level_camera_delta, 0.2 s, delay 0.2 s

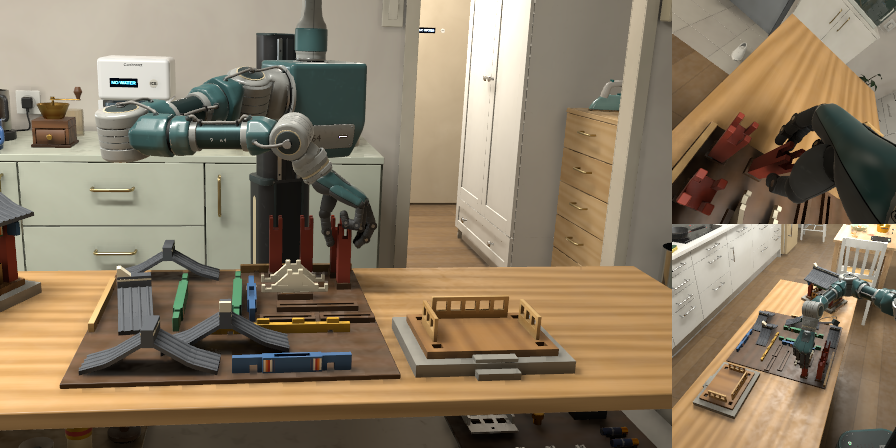R 26 378 1344, -1 100 1, 99 1 12, 36, tips 14 21 125, 24 72 126, 7 72 125, -10 40 66, -22 39 59. Base. Camera 480, 1 25 97, 100 -3 0

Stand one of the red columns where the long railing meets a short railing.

R500512500500500500497t501503500i500498500m500498500r500500499l500500500 B500500500
